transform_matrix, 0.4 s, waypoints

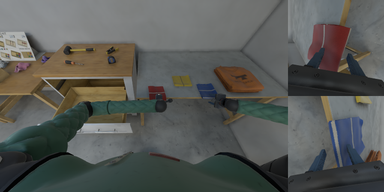R 620 -585 800, 74 6 -67, 67 1 74, 59. L 616 -124 802, 74 -6 -67, -67 0 -74, 64. Base. Head 0 53. Camera 134 -6 1486, 60 0 -80, 0 -100 0
right matrix: -0.050 0.671 0.740 0.620 0.998 0.011 0.057 -0.585 0.030 0.741 -0.670 0.800; gripper: 0.059
left matrix: -0.045 -0.672 0.739 0.616 -0.998 -0.004 -0.065 -0.124 0.047 -0.740 -0.670 0.802; gripper: 0.064
base: 0.000 0.000 0.000
head: 0.000 0.919

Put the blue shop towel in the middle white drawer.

right matrix: -0.053 0.563 0.825 0.629 0.998 0.002 0.062 -0.584 0.033 0.826 -0.562 0.801; gripper: 0.042
left matrix: -0.051 -0.563 0.825 0.624 -0.998 -0.003 -0.063 -0.124 0.038 -0.826 -0.562 0.801; gripper: 0.043
head: -0.001 0.919
